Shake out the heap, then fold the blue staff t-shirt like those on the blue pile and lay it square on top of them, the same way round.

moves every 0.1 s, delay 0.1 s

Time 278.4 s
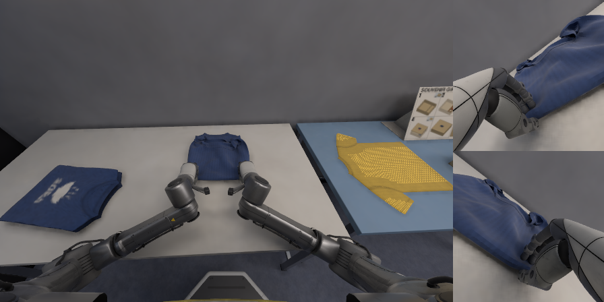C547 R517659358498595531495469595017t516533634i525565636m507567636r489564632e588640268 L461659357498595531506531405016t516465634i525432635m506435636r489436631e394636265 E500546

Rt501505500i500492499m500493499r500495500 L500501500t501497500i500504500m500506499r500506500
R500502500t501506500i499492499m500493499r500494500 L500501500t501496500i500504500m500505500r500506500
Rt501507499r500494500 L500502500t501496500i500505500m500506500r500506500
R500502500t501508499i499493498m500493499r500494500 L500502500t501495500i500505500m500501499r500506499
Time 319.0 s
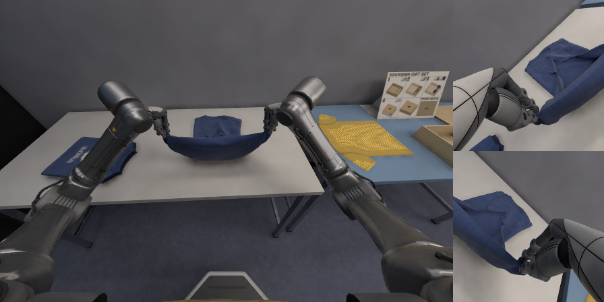C548 R542605376500600500473500596000t517544635i526555636m505553636r489551631e594612303 L436606372500600499485499401000t517457635i526444636m504447635r488449631e384608296 E500546

Rt505540478 L500496495501500500500t505460478
R500498496500500500500t505540478 Lt505460478
Rt505540478 Lt505460478
Rt505540478 Lt505460478
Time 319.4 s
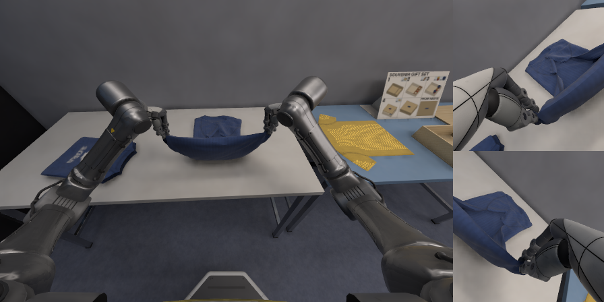C547 R542605376500600500473500596000t517544635i526555636m505553636r489551631e594612303 L436605372500600500485500401000t517457635i526444636m504447635r488449631e384608296 E500546

R501499500t505540478 Lt505460478
Rt505540478 Lt505460478
R500499498t505540478 Lt505460478
Rt505540478 Lt505460478
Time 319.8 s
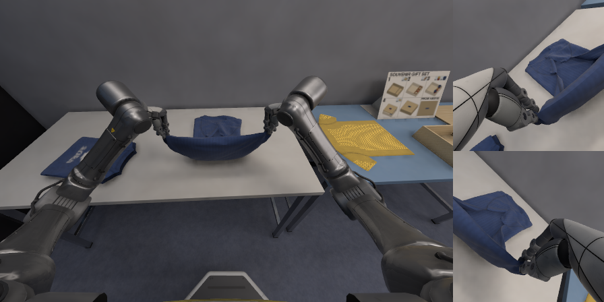C548 R542605376500600500473500596000t517544635i526555636m505553636r489551631e594612303 L436605371500600500485500401000t517457635i526444636m504447635r488449631e384608296 E500546

R500504494500498500500t505540478 L501504494500502500500t505460478
R500511486500494500500t505540478 L502511486500506500500t505460478
R500516480500491500500t505540478 L503516480500509500500t505460478
R500517478500490500500t505540478 L504517479500510500500t505460478
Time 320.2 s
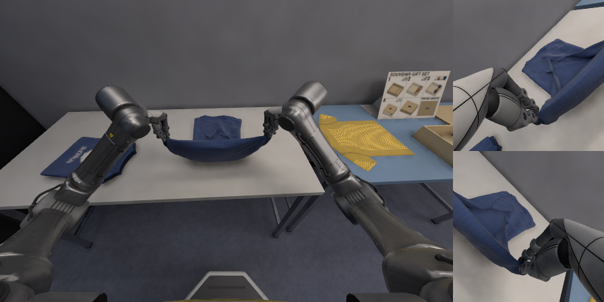C548 R542608372500600500468500595000t517544635i526555636m505553636r489551631e596614300 L436608368500600500480500402000t517457635i526444636m504447635r488449631e383610293 E500546

R501517479500490500500t505540478 L504518479500510500500t505460478
R501518480500491501500t505540478 L504518480500509500500t505460478
R500518480500491501500t505540478 L503518480500509500500t505460478
R500518479499490500500t505540478 L503517479500510500500t505460478
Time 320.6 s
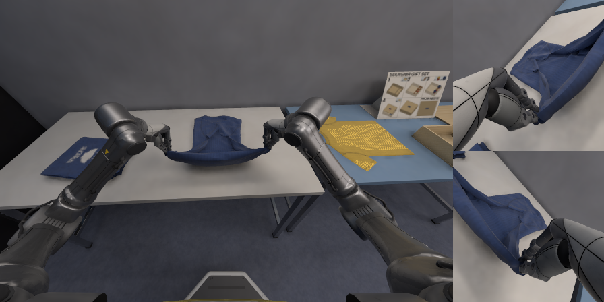C548 R542615365500600501456499590000t517544635i526555636m505553636r489551631e600619292 L438615361500600501468500405000t517457635i526444636m504447635r488449631e379615284 E500546

R500518479499490500500t505540478 L504517479499510499500t505460478
R500518479500491500500t505540478 L504518479499509499500t505460478
R500518480500491500500t505540478 L504518480500509500500t505460478
R500517479500490500500t505540478 L503518480500510500500t505460478
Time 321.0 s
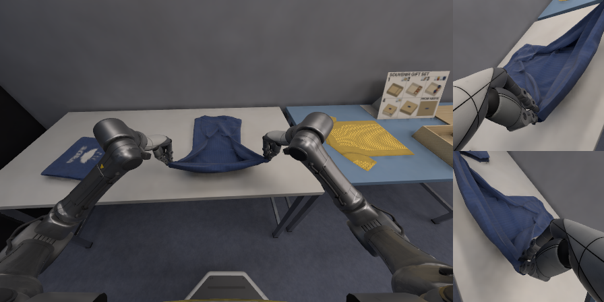C548 R542624356500600501443500582000t517544635i526555636m505553636r489551631e604624283 L439624351500600500454500411000t517457635i526444636m504447635r488449631e376618275 E500546

R500517479500490501500t505540478 L503517479500510500500t505460478
R501518480499491501500t505540478 L503517479500509500500t505460478
R501513484499493500500t505540478 L503513484500507500500t505460478
Rt505540478 Lt505460478
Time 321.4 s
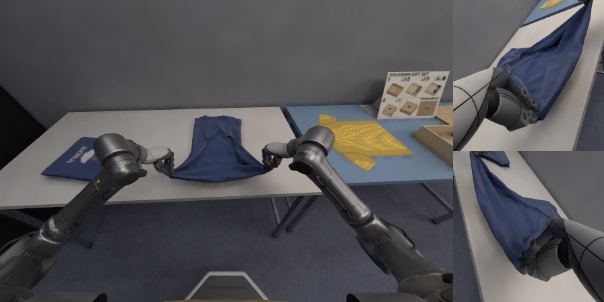C547 R541631348500600500433500574000t517544635i526555636m505553636r489551631e608627274 L440631344500600501443500418000t517457635i526444636m504447635r488449631e373620266 E500546

R500501498t505540478 Lt505460478
R500500500t505540478 Lt505460478
Rt505540478 Lt505460478
Rt505540478 Lt505460478
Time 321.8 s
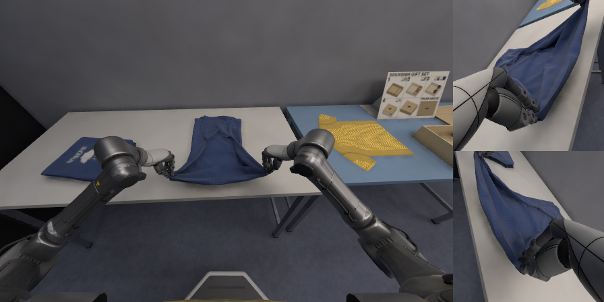C548 R541633347500600500431500573000t517544635i526555636m505553636r489551631e608627273 L440632343500600500440500420000t517457635i526444636m504447635r488449631e373621264 E500546

Rt505540478 Lt505460478
Rt505540478 Lt505460478
Rt505540478 Lt505460478
Rt505540478 Lt505460478
Rt505540478 Lt505460478
Rt505540478 Lt505460478
Rt505540478 Lt505460478
R499502497500498500500t505540478 L502502497500502500500t505460478
R495508492500493500500t505540478 L505509492500507500500t505460478
R492513487500489500500t505540478 L508514488499511500500t505460478
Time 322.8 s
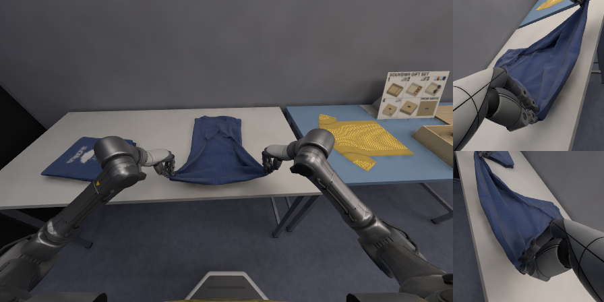C547 R541632347500600500431500572000t517544635i526555636m505553636r489551631e608627273 L440632343500600501440500420000t517457635i526444636m504447635r488449631e373621264 E500546

R492515486501488500500t505540478 L509515487499512500500t505460478
R492515486500488500500t505540478 L509514487500512500500t505460478
R492515486500488500500t505540478e499504492 L510514487500512499500t505460478
R491515486500488500500t505540478e499504492 L509515487500512499500t505460478
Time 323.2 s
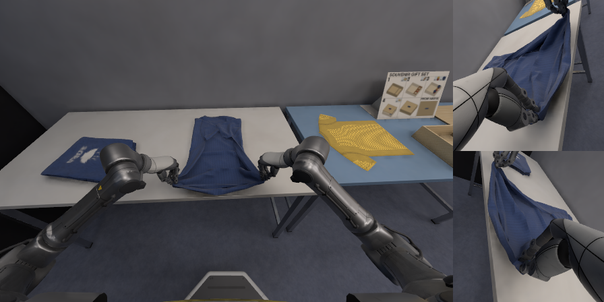C547 R538639342500600500420500559000t517544635i526555636m505553636r489551631e610628269 L444639338500600500427499431000t517457635i526444636m504447635r488449631e372621261 E500546

R491515486500488501500t505540478e501503494 L509515487500512500500t505460478
R491511488500488501500t505540478 L510512489500512500500t505460478
R490505491500487500500t505539478 L511504493500513500500t505460478
R489499493500485500500t505539478 L512498495500514499500t505460478e501495513
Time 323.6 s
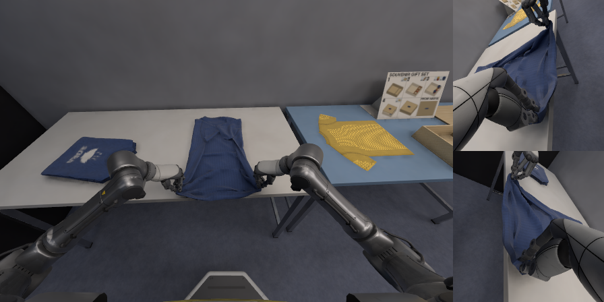C547 R534645336500600501410500544000t517544635i526555636m505553636r489551631e610629267 L448645333500600500416500445000t517457635i526444636m504447635r488449631e371621259 E500546

R489497494500485500500t505539478 L512497496500515499500t505460478e502495515
R489497494499485500500t505539479 L513497496500515500500t505460478
R489496494499485500500t505539479 L513496496500515500500t505460478
R489496494500485501500t505539479 L513496496499515500500t505460478
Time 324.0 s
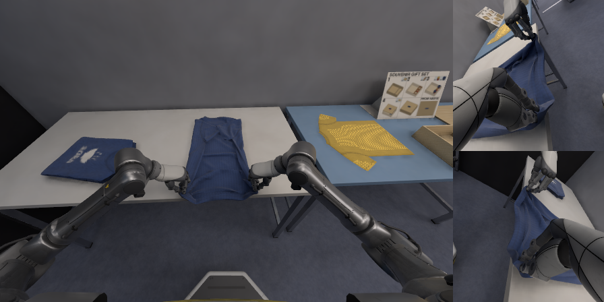C547 R529645334500600500403500524000t518545635i526555636m505553636r489551631e610626272 L453645331500600500407500464000t517457635i526444636m504447635r488449631e371619264 E500546

R488496494500486501500t505539479 L512496496499515500500t505460478
R490497495500488500500t505539479 L510497496500512499500t505460478
Rt505539479 L505498497500506499500t505460478
Rt505539479 Lt505460478
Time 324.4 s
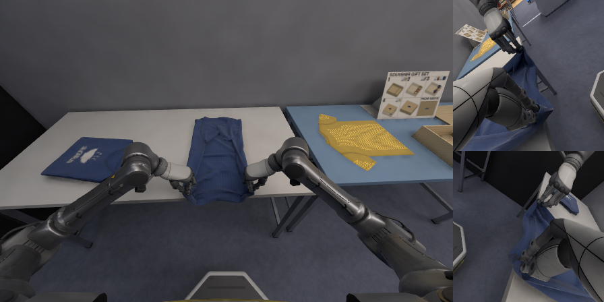C548 R524644332500600501400500506000t518545635i526555636m505553636r489551631e609623278 L458644330500600500402500482000t517457635i526444636m504447635r488449631e372617271 E500546

Rt505539479 Lt505460478
Rt505539479 Lt505460478
Rt505539479 Lt505460478
Rt505539478 Lt505460478
R500500500t505539478 L500500500t505460478
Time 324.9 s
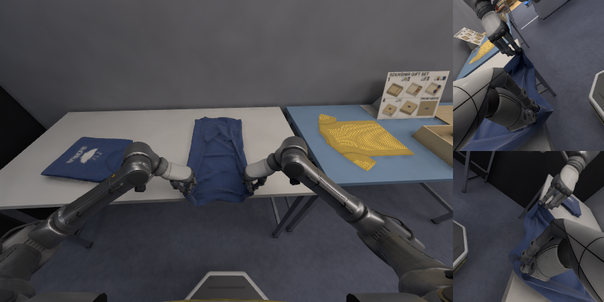C547 R524644332500600500400500503000t518545635i526555636m505553636r489551631e609623279 L458644330500600500401500485000t517457635i526444636m504447635r488449631e372616271 E500546

Rt505539478 Lt505460478
Rt505539479 Lt505460478
Rt505539479 Lt505460478
Rt505539479 Lt505460478
Rt505539478 Lt505460478
R497501498500497500500t505539478 L504501499500503500500t505460478
R490504497500492500500t505539478 L511504499500508500500t505460478
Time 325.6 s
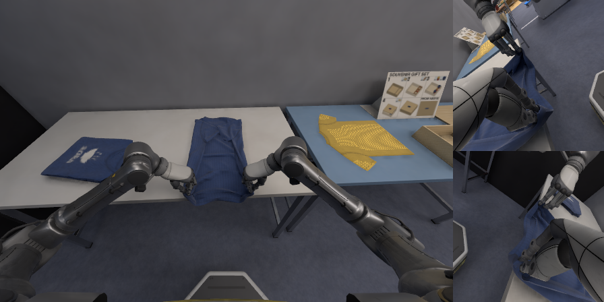C548 R524644332500600500400500503000t518545635i526555636m505553636r489551631e609623279 L458644330500600499401500485000t517457635i526444636m504447635r488449631e372616271 E500546

R485507497500488500500t505539479 L516507500500512500500t505460478
R483508497500487500500t505539479 L518508500500513500500t505460478
R483508496499486500500t505539479 L518507499501513501500t505460478
R483507496500486500500t505539479e483501513 L518507498501514500500t505460478
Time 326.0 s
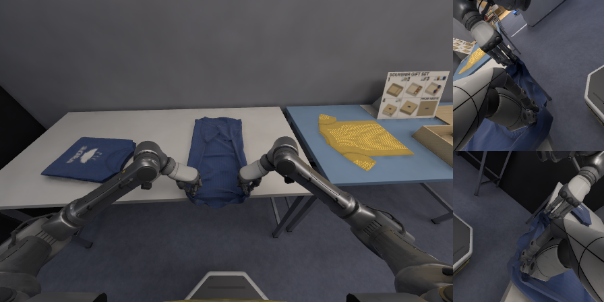C548 R518647331500600500401500488000t518545634i526555636m505553636r489551631e605623283 L464647330500600499400500500000t517457635i526444636m504447635r488449631e376617277 E500546

R483508496500488500500t505539479e483502511 L516508498500513500500t505460478
R484510496500490500500t505538478 L515510499500510500500t505460478
R486511497500491501500t505538478 L514511500500508500500t505460478
R487511497500492501500t505538479 L514512500500508500500t505460478
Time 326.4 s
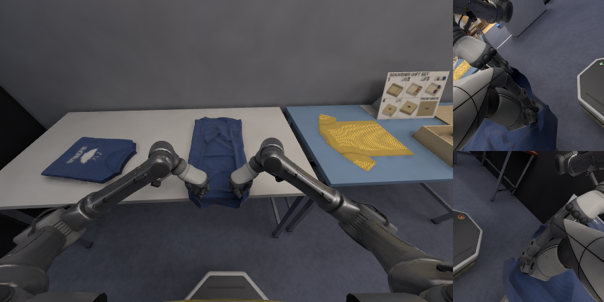C548 R511651330501600500404500470000t518545634i526555636m505553636r489551631e599624288 L471651330500600500402500518000t517456635i526444636m504447635r488449631e382618283 E500546

R487512497500492500500t505538479 L514512499500508500500t505460478
R486512497500492500500t505538479 L513511499501508500500t505460478
R488509498500494500500t505538479 L511509499501506500500t505460478
Rt505538479 L506505499500503500500t505460478
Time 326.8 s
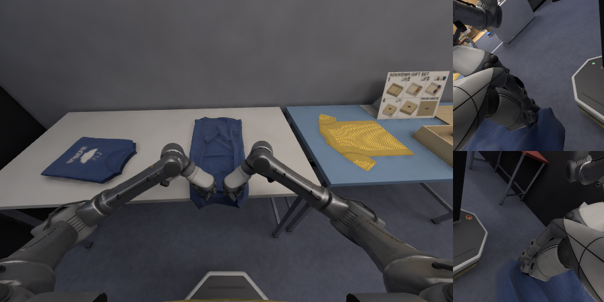C548 R505656329500600499409500459000t518545634i526555636m505553636r489551631e593624291 L477656330500600500404500529000t517456635i526444636m504447635r488449631e387619287 E500546

R499500499501499500500t505538479 Lt505460478
Rt505538479 Lt505460478
Rt505538479 Lt505460478
Rt505538479 Lt505460478
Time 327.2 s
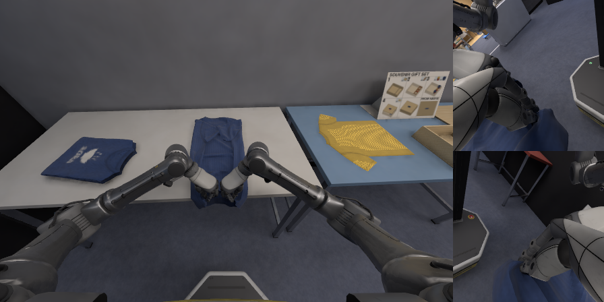C548 R504658329500600500410500457000t518545634i526555636m505553636r489551631e592625291 L478658330500600500405500532000t517456635i526444636m504447635r488449631e388620288 E500546

Rt505538479 L500499499t505460478
Rt505538479 Lt505460478
Rt505538479 Lt505460478
Rt505537480i493478489m501488493r500501500 Lt505462480i492524489m501509495r500499500
Rt502522489i496490495m501497496r500507501 Lt502476489i496511495m502501497r500493501
Rt499498498i499508500m501509499r500514501 Lt499500497i498495499m502488500r500485501
Rt497484500i499516500m502516500r500517500 Lt498514500i500485500m501484501r500482501
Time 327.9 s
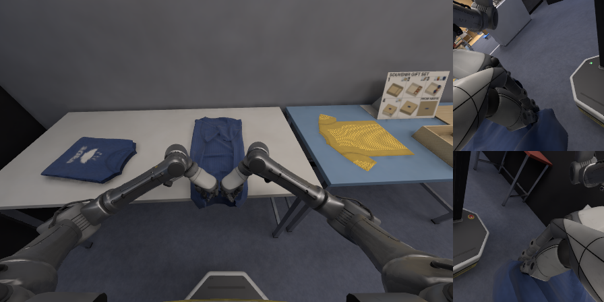C548 R504657329500600500410500457000t518546634i526555636m503553636r489551631e592625291 L478657330500600500405500532000t517457635i527445636m505447635r488448631e388620288 E500546

Rt497481501i499518500m502515500 Lt497518500i499483499m501483501r500488499
Rt497483501i499512499m502513500r500510500 Lt497517501i499485499m500487501r500490500
Rt499494500i500504499m502513500r499509500 Lt499506500i499495499m500489500r500491499
Ri500499499m501512500r499511500 Lm500489501r500489500
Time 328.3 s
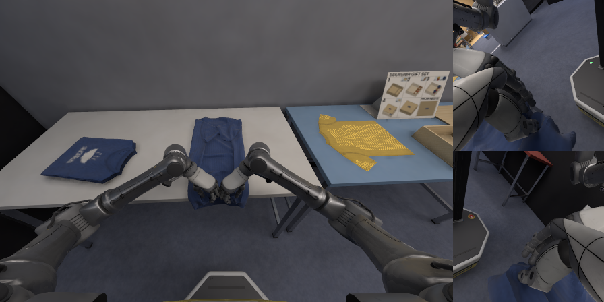C548 R505658329500600500410500457022t515531634i525572636m506566635r489564631e593625291 L477658330500600500405500531022t515469634i526429636m507433634r489436631e388620287 E500546

Rt500501500r498513500 Lt500498500i500502500r500487500
Ri500499500r498516501 Lm499491501r500486501
Rm499503501r498516502 Lr500486501
Rm499501501r498517502 Lm499494501r500486501
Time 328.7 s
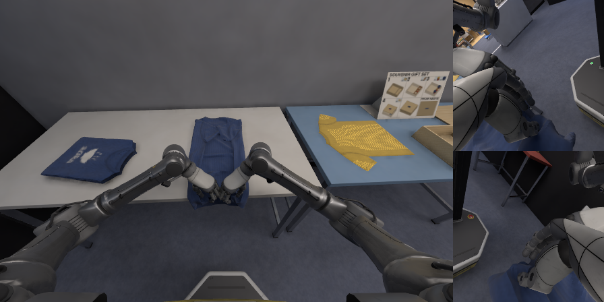C548 R505658329499600500410499457030t515528634i525573635m508577634r489567629e593625290 L477658330501600500405501531029t515472634i525427635m507427635r489431630e387620287 E500546

Rr497517502
Rm498499500 Lm498495501r500487501
Rm498497500r497516501 Lm498496501r500486502
Rr497516501 Lm498497501
Rm498496500r497517501
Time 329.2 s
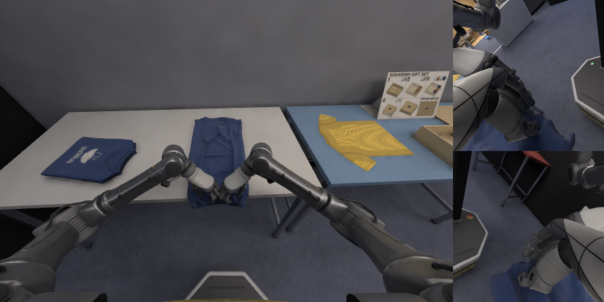C548 R505658329498600500410498457030t515529634i525573635m507577635r489571631e594625290 L476658330501600500405501531029t515471634i525427635m507425635r489428631e387620286 E500546

Rm499497500
Rm499497500r497516500 Lm498498500
Rr497516500 Lm498498500
R492495498 L508494497m498499500
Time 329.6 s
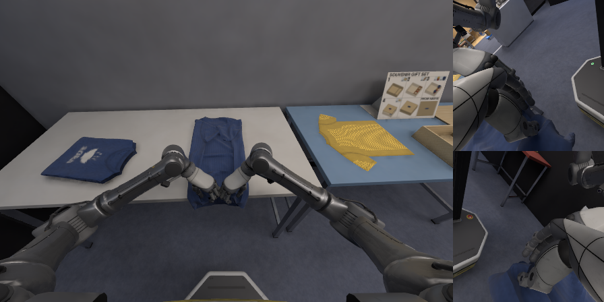C548 R506658329498600500410498457028t515529634i525573635m506572635r489572631e594625290 L476658330502600500405502531029t515471634i525427635m507426636r489427632e387620286 E500546

R490488498r497516500 L510488497
R489483499m500500501 L511483497r501488500e509498512
R488482499 L512481497
R492480501499503497500m501501500 L509480499500498503500r501485500
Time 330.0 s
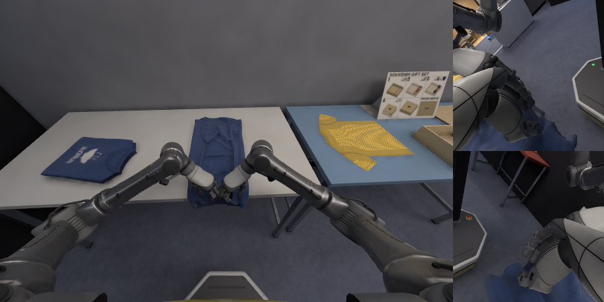C548 R505654329498600501410498457027t515529634i525573635m506571636r489572631e594624291 L477654330502600500405502530027t515471634i525427635m507429635r489430631e386619287 E500546

R499478507499510497500m501501500r496518500 L500478503500492503500
R507477512499515496500r496518500 L492477506501487504500m497495501r500483500
R513477515499517495500m500501500 L486477508501485504500
R517477516499518496500r497507500 L483477508501484504500m500501500r501494499
